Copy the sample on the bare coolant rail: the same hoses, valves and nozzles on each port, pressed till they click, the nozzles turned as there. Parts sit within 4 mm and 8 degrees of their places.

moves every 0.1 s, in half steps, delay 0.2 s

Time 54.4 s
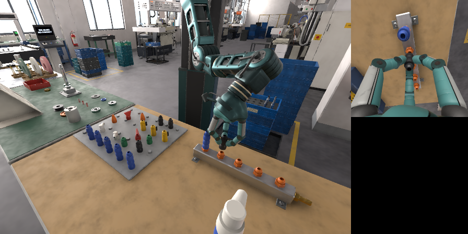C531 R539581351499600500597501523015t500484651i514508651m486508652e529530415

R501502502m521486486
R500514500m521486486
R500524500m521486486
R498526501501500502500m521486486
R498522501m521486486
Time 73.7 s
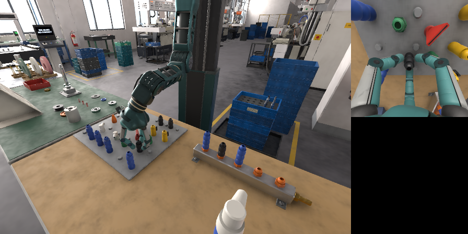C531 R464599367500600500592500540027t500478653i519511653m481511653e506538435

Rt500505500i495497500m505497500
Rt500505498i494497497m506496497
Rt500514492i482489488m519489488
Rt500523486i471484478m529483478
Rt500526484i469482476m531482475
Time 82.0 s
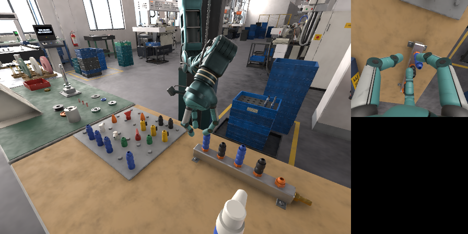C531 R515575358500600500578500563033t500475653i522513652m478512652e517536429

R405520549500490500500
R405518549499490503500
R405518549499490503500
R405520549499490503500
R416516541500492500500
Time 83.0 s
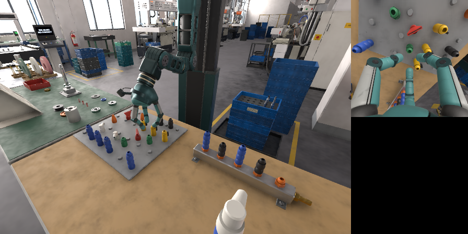C531 R472583379501600500567500575033t500475653i522513652m478512652e512539450

R500520500
R498540501
R498552501
R500552500
R500554500
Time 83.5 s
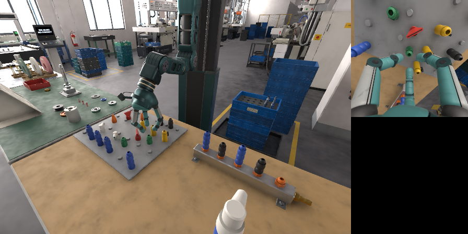C531 R472589379500600500567500575033t500475653i522513652m478512652e512539451

R500552500
R500540500
R500522500
R499508498
R500502500
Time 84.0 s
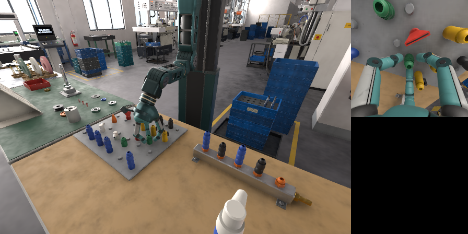C531 R472601380501600500567500575033t500475653i522513652m478512652e513539452

hold
Rt500503500i498499500m502499500
R500500500t500505500i496498500m504498500
Rt500505500
Rt500505500i496498500m504498500
Rt500505500i496498500m504498500
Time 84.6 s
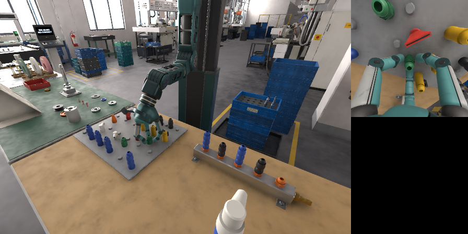C531 R472602379500600500567500575026t500480653i519511652m481511652e513539452

Rt500505500i496498500m504498500
Rt500503500i496498500m504498500
Rt500505497i493496497m506496497
Rt500515492i481489489m518489489
Rt500524486i471483479m529483479
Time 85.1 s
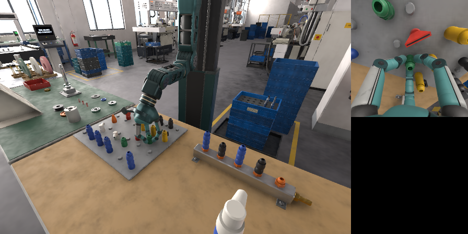C531 R472602379500600500567500575019t500484653i516509653m484509653e513539452

Rt500525484i469482476m530482476
Ri470483477m530483477
Rt500524485
hold
hold
R503484493
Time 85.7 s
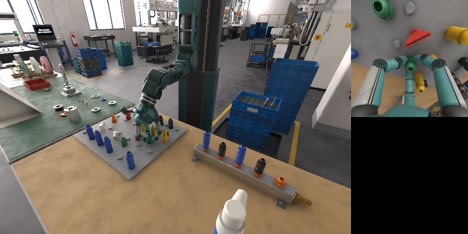C531 R472602379500600500567500575015t500486651i515509652m486508652e513539452

R510468483
R527462455
R543466429
R554468416
R560468417
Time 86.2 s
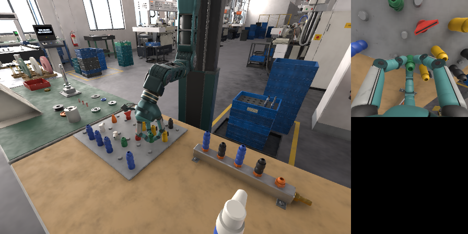C531 R476596373500600500567500575015t500486651i515509652m486508651e511539449

R566466423
R573466433
R578464444
R585462454
R590462469
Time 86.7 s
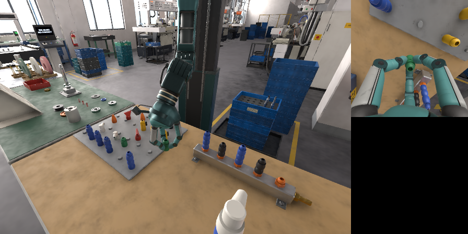C531 R493587353500600500567500575015t500486651i515509652m486508651e510537433

R595464483
R599468495
R599468507
R601472516
R596476519
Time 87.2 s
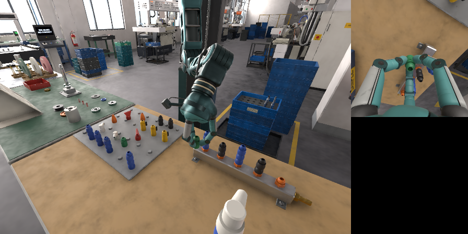C531 R521577347500600500567500575015t500486652i515508652m486508651e519535424

R577486517
R555496513
R529502507
hold
hold
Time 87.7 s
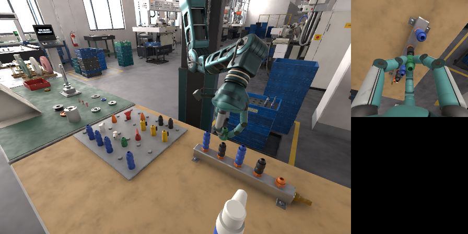C531 R539573351500600500567500575015t500486652i515508652m486508651e525534423

hold
hold
R499516498
R498530497503500501500
R497530499
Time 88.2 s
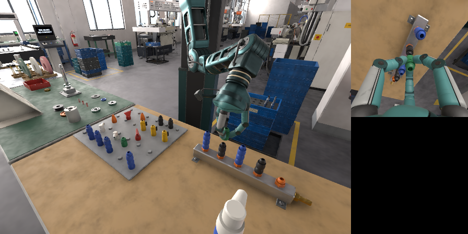C531 R539574351500600500567500575015t500486652i515508652m486508651e525534423

R499522498
R500518500
R500514500
R500516500
R500518500
